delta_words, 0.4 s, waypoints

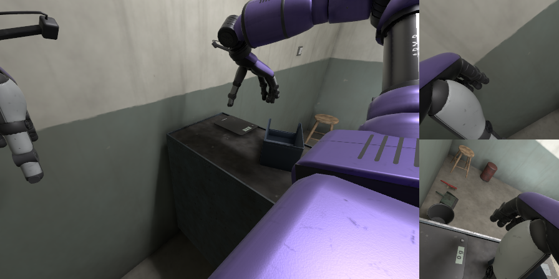R 203 300 890, -2 100 3, 91 0 41, 168, tips 27 -25 213, 37 188 215, 7 189 216, -22 189 210, -49 186 176. L -416 242 346, 0 100 0, 69 0 -72, 168, tips 26 19 216, 37 -182 218, 7 -183 219, -22 -184 213, -49 -181 180. Camera 498, 0 51 86, 100 -1 0

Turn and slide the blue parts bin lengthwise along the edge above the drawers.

R right 78 down 7 near 112 tipnear 2 cw 28 tipright 1t500500500i500500500r500501500l500500500 L left 1 tipaway 0
